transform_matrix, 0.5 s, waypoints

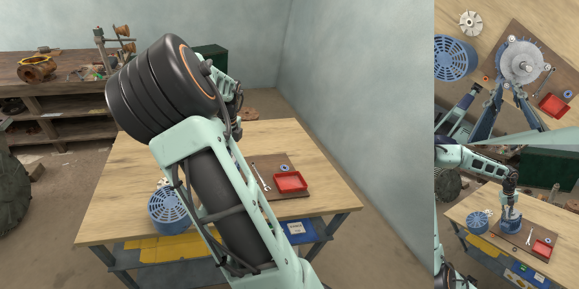R 508 39 186, -1 -1 -100, 79 -61 0, 24. Base. Head -7 40. Camera 4 125 709, 76 -9 -65, -11 -99 0
matrix: 0.614 0.789 -0.007 0.508 0.789 -0.614 -0.006 0.039 -0.009 -0.002 -1.000 0.186; gripper: 0.024
base: 0.000 0.000 0.000
head: -0.114 0.705

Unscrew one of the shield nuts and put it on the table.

matrix: 0.873 0.487 -0.002 0.508 0.487 -0.873 -0.011 0.038 -0.007 0.009 -1.000 0.183
head: -0.113 0.704
